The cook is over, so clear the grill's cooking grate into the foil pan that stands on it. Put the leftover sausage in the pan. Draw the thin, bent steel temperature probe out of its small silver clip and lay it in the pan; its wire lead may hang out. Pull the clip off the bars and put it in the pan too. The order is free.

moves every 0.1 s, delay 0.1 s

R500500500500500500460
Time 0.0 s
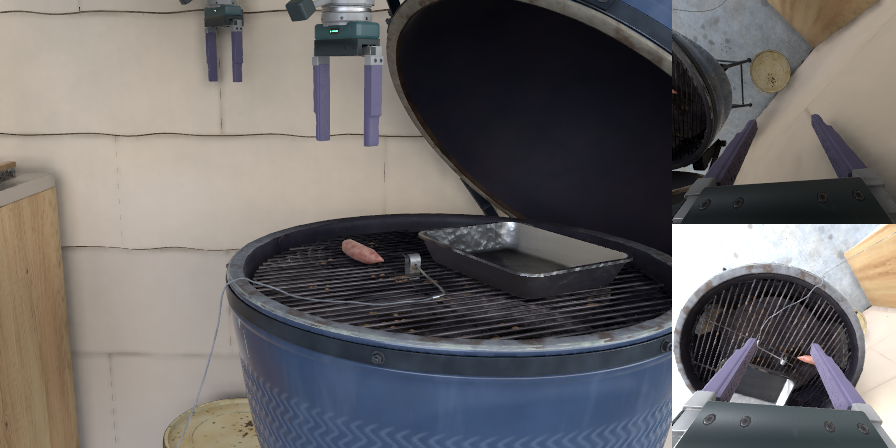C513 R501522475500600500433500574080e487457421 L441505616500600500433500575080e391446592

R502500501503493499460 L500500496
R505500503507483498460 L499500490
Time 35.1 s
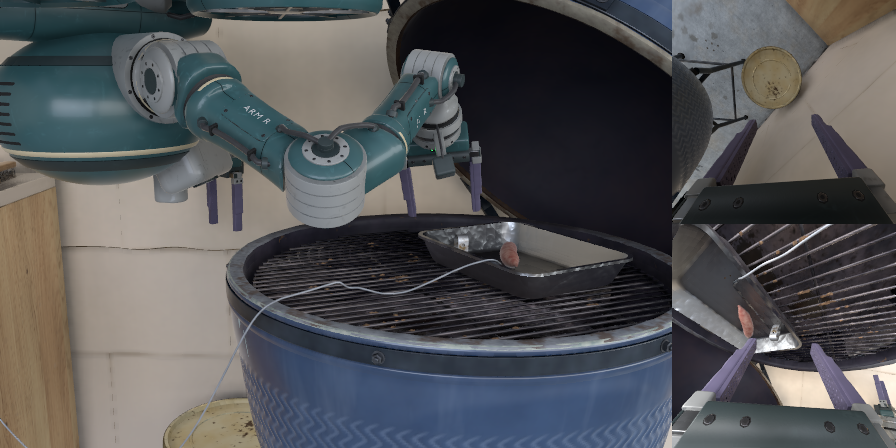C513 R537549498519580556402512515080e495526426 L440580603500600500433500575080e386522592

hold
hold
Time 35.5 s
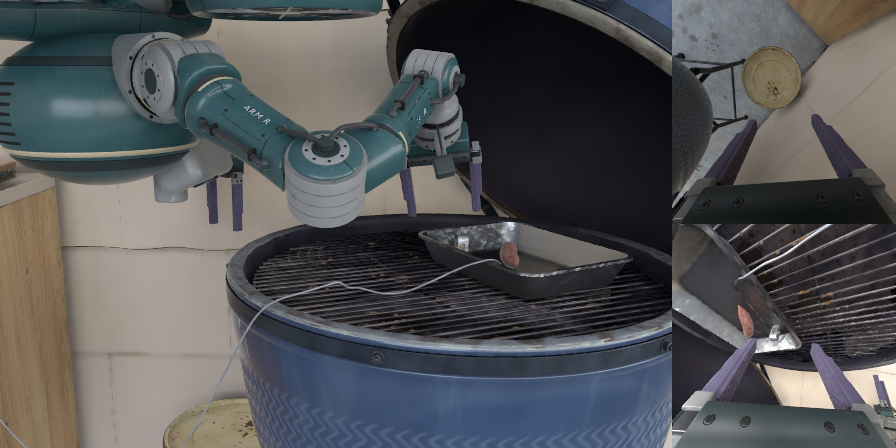C513 R537549498519581556402512515080e495526426 L440580603500600500433500575080e386522592

hold
hold
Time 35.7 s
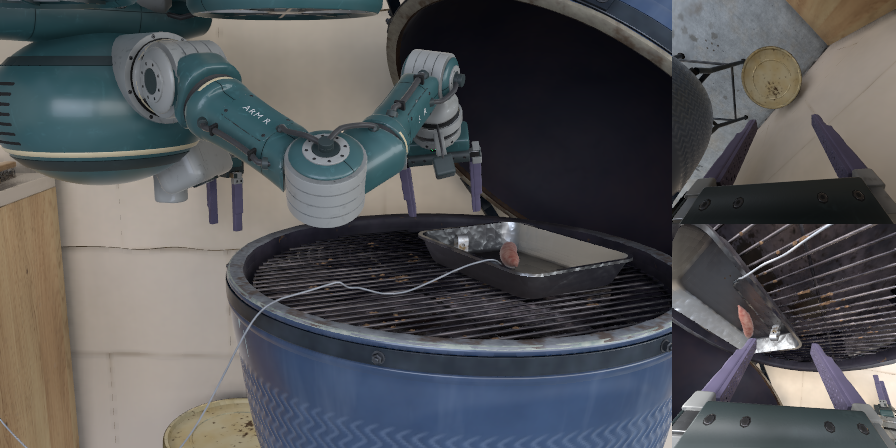C513 R537549498519581556402512515080e495526426 L440580603500600500433500575080e386522592

done
